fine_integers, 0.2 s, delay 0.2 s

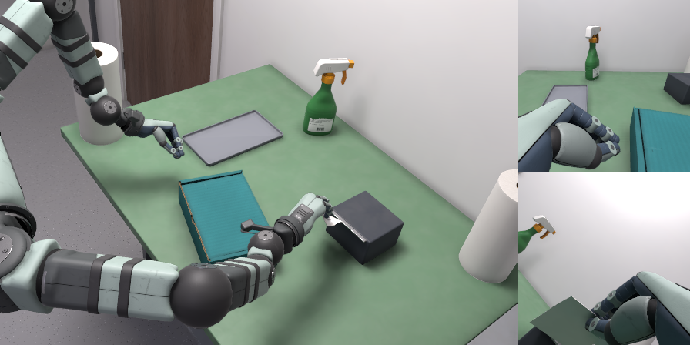R 693 -195 169, 72 24 -65, 62 20 76, 0, tips 12 30 104, 17 39 104, 3 42 105, -11 39 101. L 517 148 127, 28 -72 -63, -93 -37 2, 0, tips 12 -35 104, 18 -42 106, 4 -41 105, -11 -43 102. Base. Camera 78 -816 1017, 44 61 -66, 86 -51 10
69289,-19537,16878,14617,20079,9278,0,1235,2996,10406,1719,3922,10440,322,4220,10451,-1060,3946,10133,51707,14800,12704,20492,-13722,9571,0,1225,-3464,10407,1788,-4224,10554,353,-4133,10489,-1075,-4260,10246,0,0,0

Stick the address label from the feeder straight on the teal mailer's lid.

64992,-16732,19380,11810,22332,10988,0,1272,3342,10308,1731,3994,10432,338,4181,10428,-1070,3836,10194,51612,14770,12751,20495,-13721,9577,0,1251,-3858,10340,1775,-3900,10437,361,-4058,10447,-1074,-4327,10243,-2,21,-2
